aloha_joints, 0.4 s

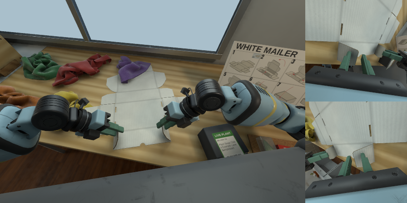R joints 78 48 -64 128 77 -68 70, 382 -80 845, 0 57 -82, 1 -82 -57, 29. L joints 81 53 -68 128 80 -63 68, 383 100 847, 0 -58 -81, 0 -81 58, 32. Torso joints 389. Base. Camera 193 -10 1282, 58 -8 -81, -14 -99 0
[1.412, 0.918, -1.181, 2.241, 1.402, -1.107, 1.183, 0.29, 1.353, 0.830, -1.120, 2.231, 1.338, -1.181, 1.224, 0.26, 0.389, 0.000, 0.000, 0.000]

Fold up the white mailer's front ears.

[1.387, 0.801, -1.244, 2.187, 1.268, -1.124, 1.252, 0.29, 1.342, 0.726, -1.203, 2.171, 1.213, -1.174, 1.274, 0.26, 0.389, 0.000, 0.000, 0.000]
